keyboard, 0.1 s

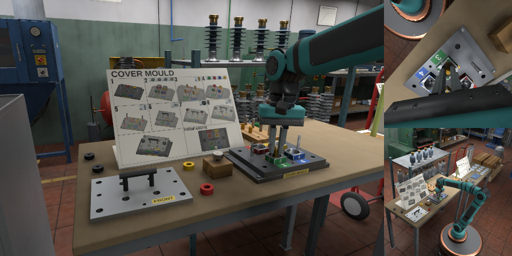R 237 250 618, 0 100 0, -99 0 12, 12. Base. Camera 315, 0 30 95, 100 -1 0

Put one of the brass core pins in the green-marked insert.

> f2 x12
